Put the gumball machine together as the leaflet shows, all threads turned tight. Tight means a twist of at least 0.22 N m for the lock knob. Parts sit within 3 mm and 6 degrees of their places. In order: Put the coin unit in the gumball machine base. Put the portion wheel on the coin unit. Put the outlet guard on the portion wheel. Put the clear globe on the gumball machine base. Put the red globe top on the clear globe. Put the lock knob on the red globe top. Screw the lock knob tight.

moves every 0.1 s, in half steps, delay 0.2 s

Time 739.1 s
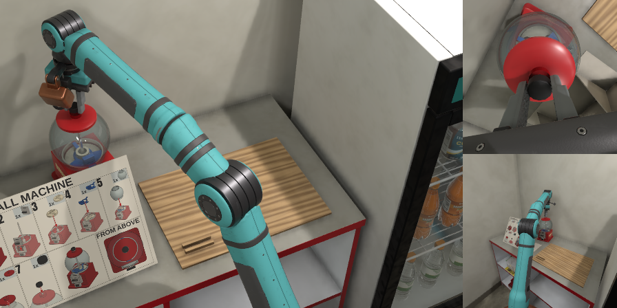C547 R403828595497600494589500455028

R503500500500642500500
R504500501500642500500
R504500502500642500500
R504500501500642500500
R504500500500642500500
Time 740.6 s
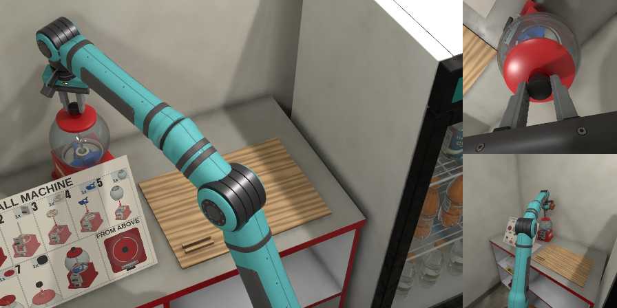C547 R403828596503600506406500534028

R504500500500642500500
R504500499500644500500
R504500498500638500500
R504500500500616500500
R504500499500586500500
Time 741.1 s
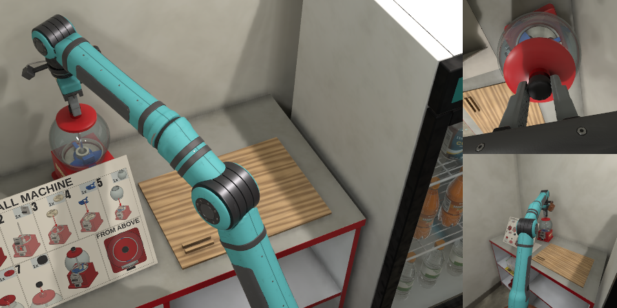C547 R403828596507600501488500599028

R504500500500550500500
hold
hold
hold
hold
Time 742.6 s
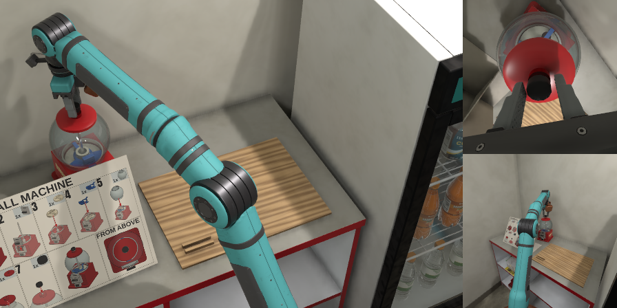C547 R403828596507600500498500600038

R502496500502364500500
R502496501502360501500
R503496499502360501500
R501496499500360500500
R502496499500360500500
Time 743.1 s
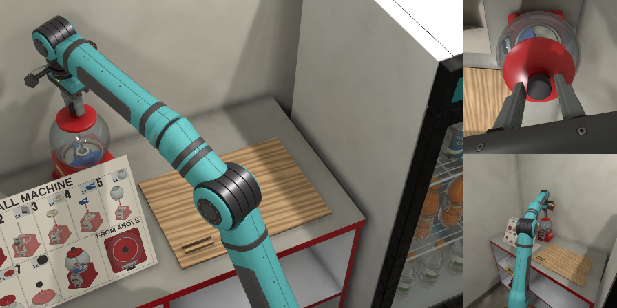C547 R403828596504600506417500556038

R502498499500360500500
R502498500500358502500
R502498498500358502500
R502496498500360502500
R502496496500360500500
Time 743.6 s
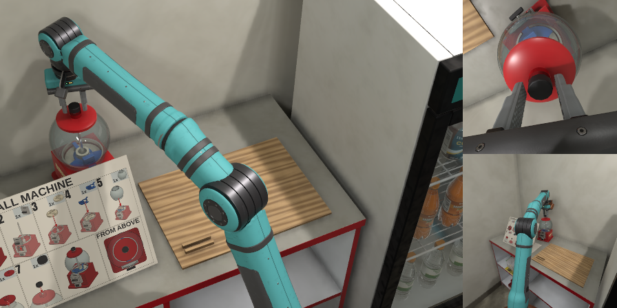C547 R403828596497600507408500460038

R502496497500360500500
R503496497500360500500
R503496498500360500500
R504496499500360500500
R502498498498360500500
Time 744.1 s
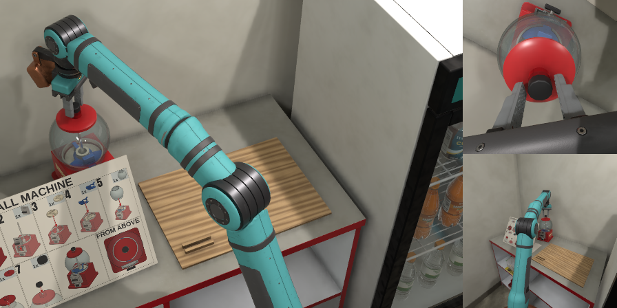C547 R403828596494600501484500401038

R502498498498360500500
R502498499498360500500
R504498497499360502500
R504496498499368502500
R503496497500392500500
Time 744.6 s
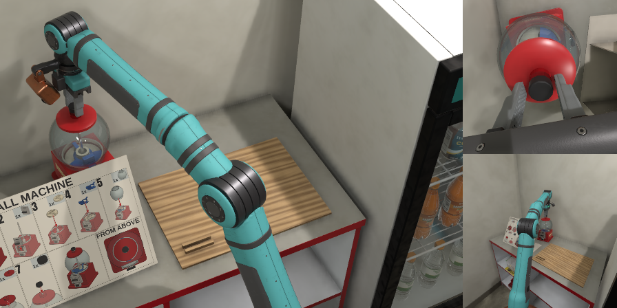C547 R403828596496600495575500434038

R503498498500422500500
R501498497500454500500
R504496499500480500462
R504496499500494500500
hold
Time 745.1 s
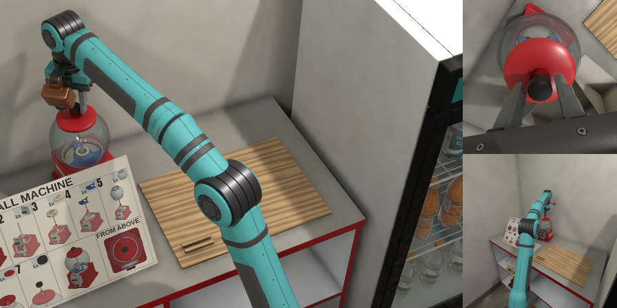C547 R403828595499600493598500482030

hold
R504496499500504500500
R504496499500518500500
R502496500500542500500
R502496500500576500500
R502498499500606500500
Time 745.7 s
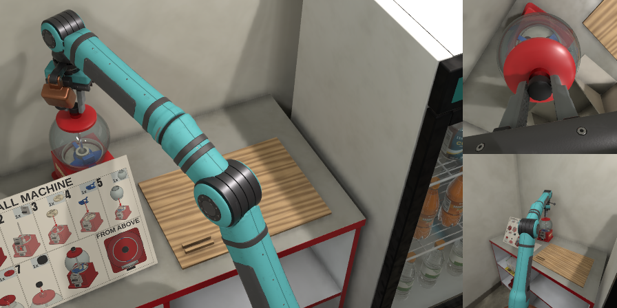C547 R403828595498600493597500474028

R502498499500628500500
R502498499500636500500
R503498500500640500500
R502498501500640500500
R502498501500640500500
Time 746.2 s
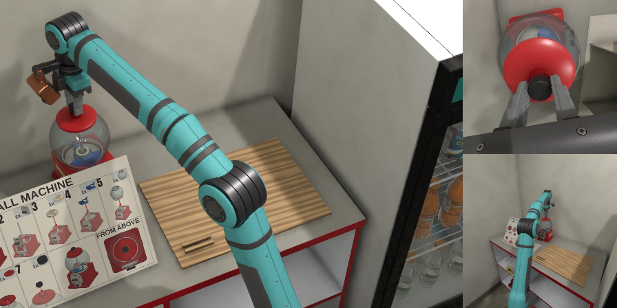C547 R403828596494600497544500410028

R502498500500640500500
R502498502500640500500
R502498502500642500500
R503498501500642500500
R504498502500642500500
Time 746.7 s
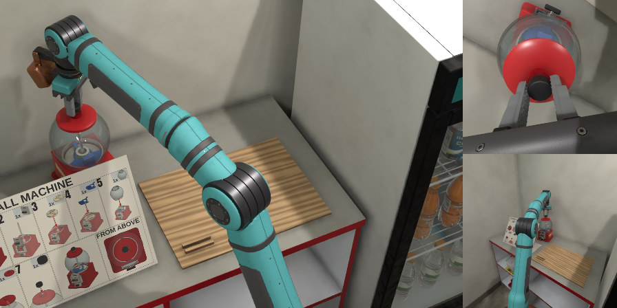C547 R403828596495600504439500421028

R504498502500640500500
R503498502500640500500
R504498502502640501500
R504498501502640500500
R504498502502642500500
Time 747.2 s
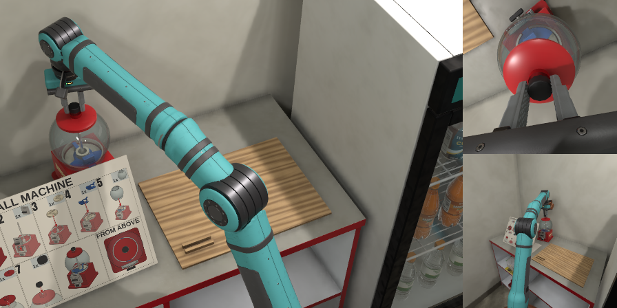C547 R403828596500600506400500499028

R504498501502642500500
R504498500502642499500
R506498501502640499500
R506498500500638500500
R504498500500632500500
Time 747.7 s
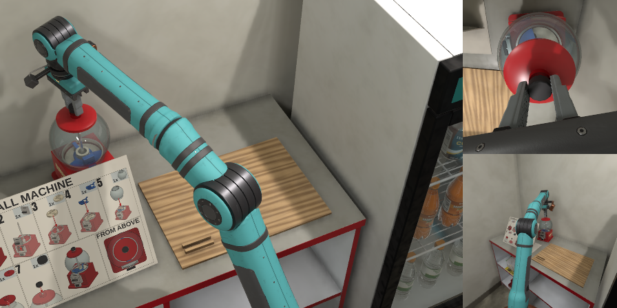C547 R403828596506600504446500584028

R504498500500608500500
R506498499500580498500
R506498500500546500500
hold
hold
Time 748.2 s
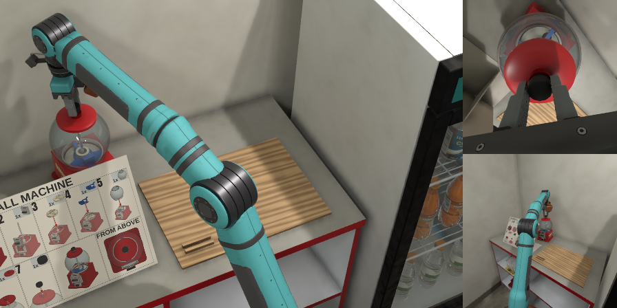C547 R403828596507600499515500599028

hold
hold
R506498499500498498510
hold
hold
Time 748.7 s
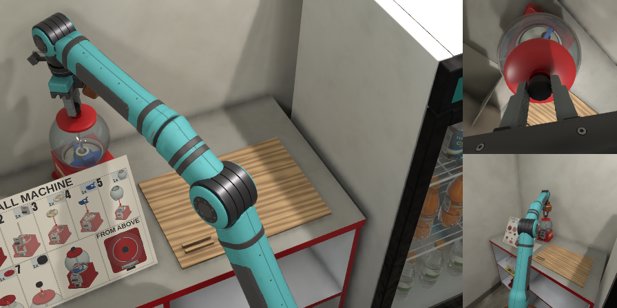C547 R403828596507600499518500598039

R502496498
R502496498500496502500
R502496500500478502500
R504496499500454500500
R504496499500416500500
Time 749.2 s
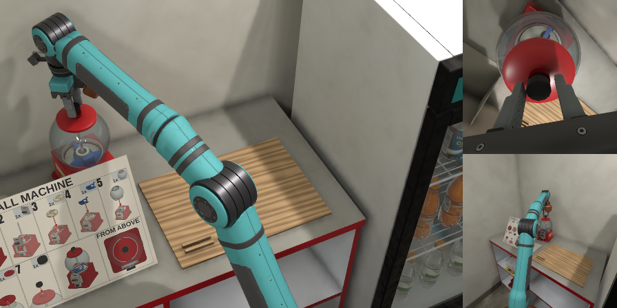C547 R403828596507600499514500599038

R502498500500386500500
R502496498500366500500
R502496498502360500500
R503496499502358501500
R502498501502358501500
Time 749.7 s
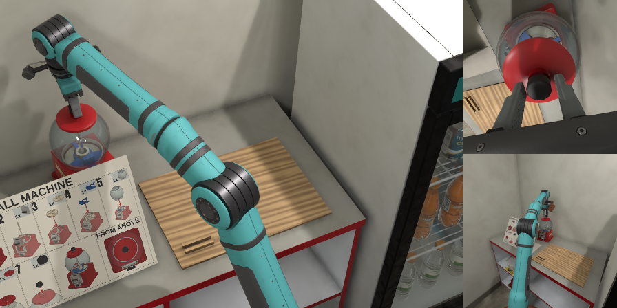C547 R403828596506600504442501581038

R503496500500358500500
R502496499500358500500
R502496499500358500500
R502498498500358502500
R502496498500358502500
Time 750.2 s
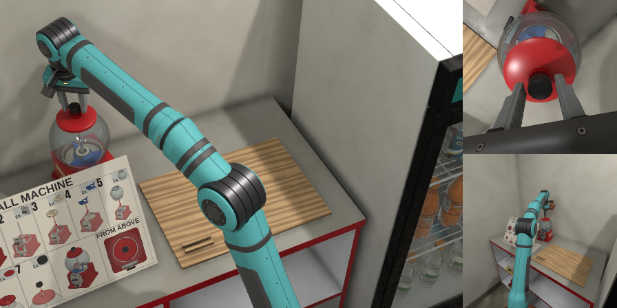C547 R403828596500600507400501493038

R501496498499356502500
R501496498500356500500
R501498498500358500500
R503498497500358500500
R505496497498358501500
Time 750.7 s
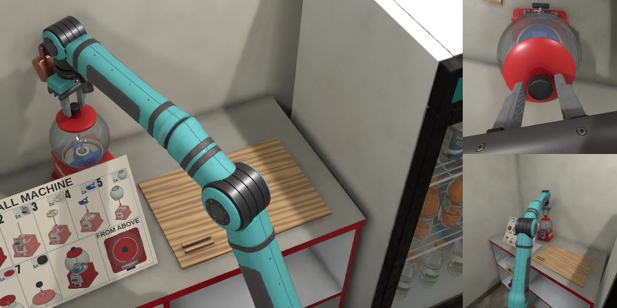C547 R403828596494600503454500411038

R503496497498358501500
R502496498500356500500
R502498498500366500500
R503498497500392500500
R504498498499426502500
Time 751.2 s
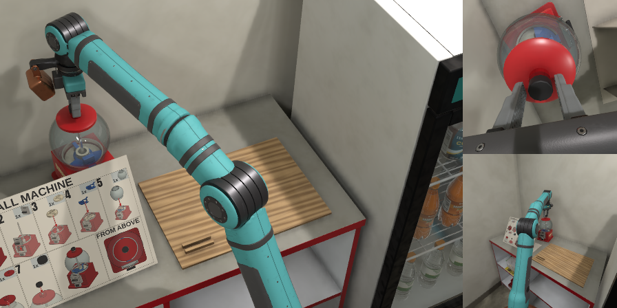C547 R403828596494600497551500414038

R503496497499460502500
R503496497500482500462
hold
hold
hold
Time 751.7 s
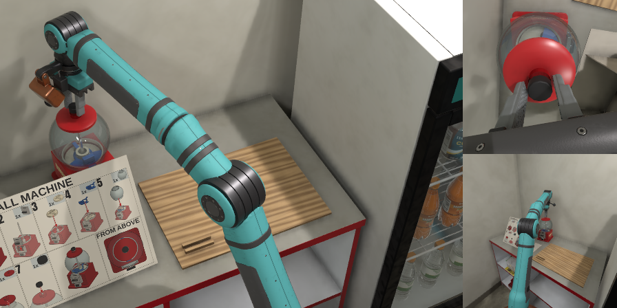C547 R403828595496600495577500436029

R503496500500510500500
R503496500500528500500
R503496500500558500500
R503496500500594500500
R503496500500622500500
R502496501500636500500
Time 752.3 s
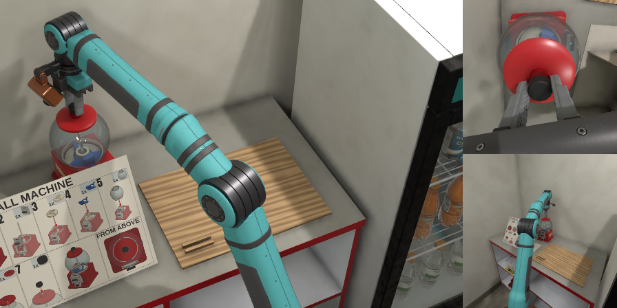C547 R403828595495600496563500422029

R502496501500642500500
R502496500500642500500
R502496502500642500500
R502496502500642500500
R503496501500644500500
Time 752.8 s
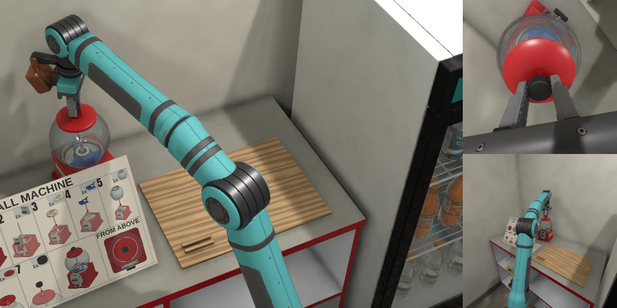C547 R403828596493600502471500404029

R504496502500644500500
R504496501500642500500
R504496500502642501500
R504496501502642501500
R504496501502644500500
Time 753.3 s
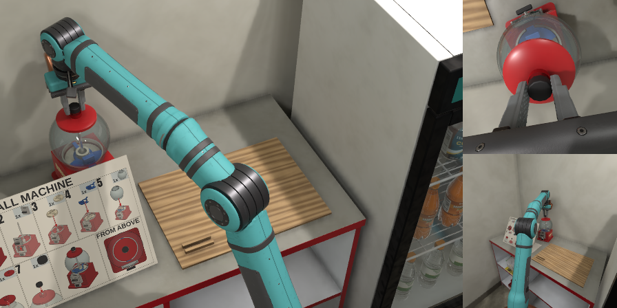C547 R403828596498600506403500474029

R504496500502644500500
R504498501502642500500
R504498500502642499500
R506498501502644499500
R506498500501644498500
